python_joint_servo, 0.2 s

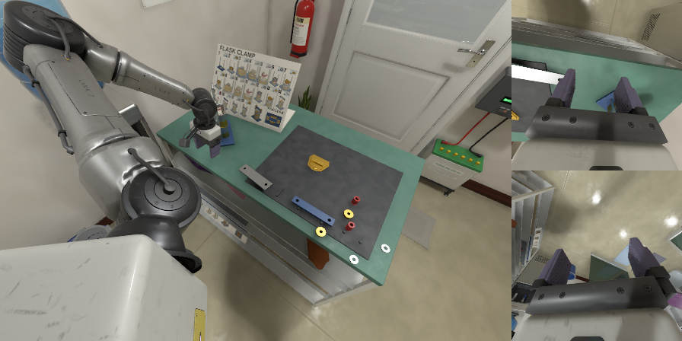R joints 100 62 -89 109 97 -98 47, 479 -336 300, 0 0 -100, 0 -100 0, 94. L joints 57 134 -99 123 -83 57 29, 59 601 137, -9 -9 -99, -71 71 0, 64. Torso joints 414. Base. Head 83 53. Camera 169 74 675, 7 60 -80, 99 -12 0
right.servo_j([1.738, 1.089, -1.552, 1.909, 1.699, -1.702, 0.829])
right.gripper.move(0.094)
left.servo_j([1.003, 2.332, -1.731, 2.140, -1.447, 0.995, 0.498])
left.gripper.move(0.064)
torso.move(0.414)
base.move(0.000, 0.000, 0.000)
head.move(1.450, 0.920)

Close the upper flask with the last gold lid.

left.servo_j([0.980, 2.218, -1.646, 2.140, -1.496, 1.067, 0.316])
head.move(1.448, 0.920)
